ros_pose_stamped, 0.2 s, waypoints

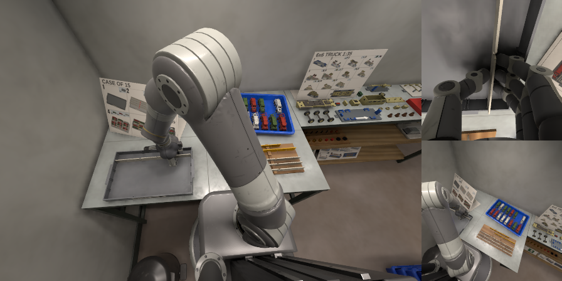R 399 305 29, 10 -6 -99, 99 3 10, 6, tips 0 -15 175, 30 15 178, 0 15 178, -30 13 178. Base. Head -5 57. Camera 9 151 770, 54 -4 -84, -8 -100 0
pose: {position: {x: 0.3988, y: 0.3053, z: 0.0286}, orientation: {x: 0.696, y: 0.716, z: 0.015, w: 0.058}}
gripper: {position: 0.0064}
thumb: {thumb_x: 0.0000, thumb_y: -0.0150, thumb_z: 0.1745}
index: {index_x: 0.0303, index_y: 0.0150, index_z: 0.1784}
middle: {middle_x: 0.0000, middle_y: 0.0148, middle_z: 0.1784}
ring: {ring_x: -0.0303, ring_y: 0.0134, ring_z: 0.1782}
base: {forward: 0.0000, left: 0.0000, turn_left: 0.000}
head: {pan: -0.081, tilt: 1.001}

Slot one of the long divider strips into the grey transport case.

pose: {position: {x: 0.3989, y: 0.3055, z: 0.0384}, orientation: {x: 0.696, y: 0.716, z: 0.015, w: 0.059}}
gripper: {position: 0.0100}
thumb: {thumb_x: 0.0000, thumb_y: -0.0190, thumb_z: 0.1755}
index: {index_x: 0.0303, index_y: 0.0153, index_z: 0.1786}
middle: {middle_x: 0.0000, middle_y: 0.0145, middle_z: 0.1784}
ring: {ring_x: -0.0303, ring_y: 0.0136, ring_z: 0.1782}
